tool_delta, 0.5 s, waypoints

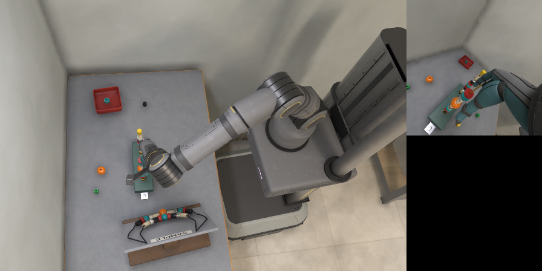R -54 1013 385, -14 99 -3, -22 0 98, 46, tips 13 -3 104, 13 75 105, 5 37 62. Base. Camera 1959, 10 90 42, 99 -11 0

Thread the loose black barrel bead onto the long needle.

R453561509499515500479t500516500i500485500m500500500 B500500500
